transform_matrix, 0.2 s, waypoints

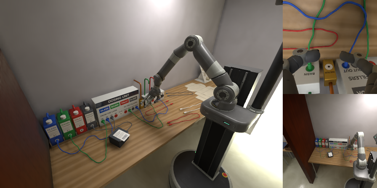R 215 -538 142, 15 -11 -98, 99 1 15, 38, tips 0 -32 158, 30 125 157, 0 30 160, -30 125 157. Base. Camera 933 267 841, -51 -71 -48, -81 59 -1
matrix: 0.008 0.989 0.148 0.215 0.994 0.008 -0.106 -0.538 -0.106 0.148 -0.983 0.142; gripper: 0.038; thumb: 0.000 -0.032 0.158; index: 0.030 0.125 0.157; middle: 0.000 0.030 0.160; ring: -0.030 0.125 0.157
base: 0.000 0.000 0.000

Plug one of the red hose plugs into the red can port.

matrix: -0.084 0.985 0.153 0.212 0.991 0.099 -0.093 -0.526 -0.107 0.143 -0.984 0.140; thumb: 0.000 -0.031 0.158; index: 0.030 0.124 0.156
